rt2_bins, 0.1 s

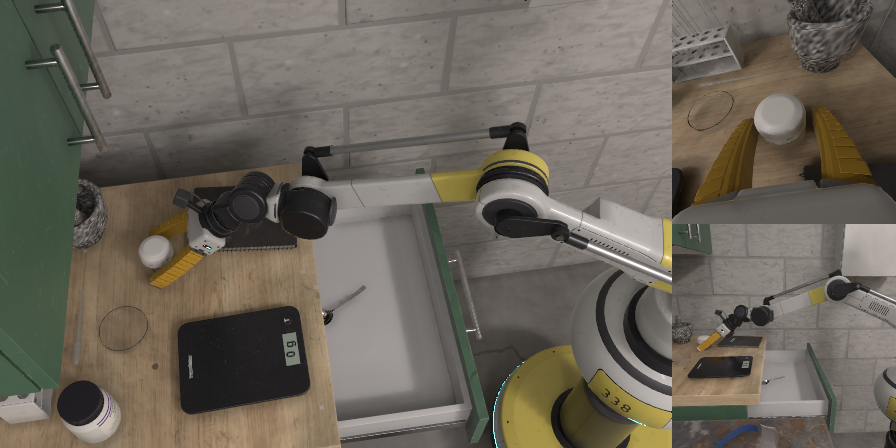R 500 -844 926, 57 -56 -60, -71 -71 0, 81. Camera 809 -129 2055, -43 -36 -83, -61 79 -3

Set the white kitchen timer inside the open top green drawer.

0 128 128 128 128 128 128 145
